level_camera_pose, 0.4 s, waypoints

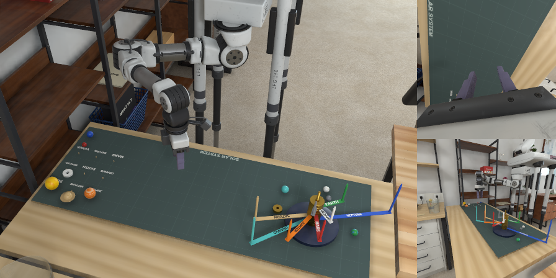R -88 902 924, 0 100 0, 27 0 -96, 47. Base. Camera 1086, 0 66 75, 100 0 0
R478725481500600500527500404047 B500500500

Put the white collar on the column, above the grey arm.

R443734490500600500496500400047
